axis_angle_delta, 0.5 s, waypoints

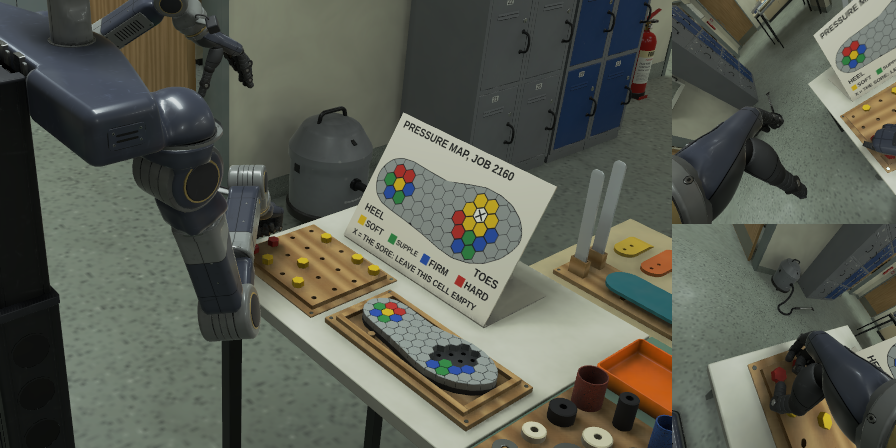R 434 87 878, 0 0 -100, 78 63 0, 21, tips 17 22 106, 17 72 108, 6 43 74, -10 40 66, -21 40 59. L 473 251 1170, 0 0 -100, -100 0 0, 96, tips 15 12 123, 21 -106 124, 4 -106 125, -13 -107 122, -28 -104 102. Base. Camera -508 -1211 1846, 58 65 -49, 76 -64 6

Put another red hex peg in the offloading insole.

right position: 0.1 -0.2 0.0; rotation: 0.94 -0.31 0.17 0.1; gripper: 2.1; thumb: -0.1 0.0 0.0; index: 0.0 0.0 0.0; middle: 0.0 0.0 0.0; ring: 0.0 0.0 0.0; little: 0.0 0.0 0.0
left position: 0.0 0.0 0.0; rotation: 0.72 -0.69 -0.01 0.1
base: 0.0 0.0 0.0
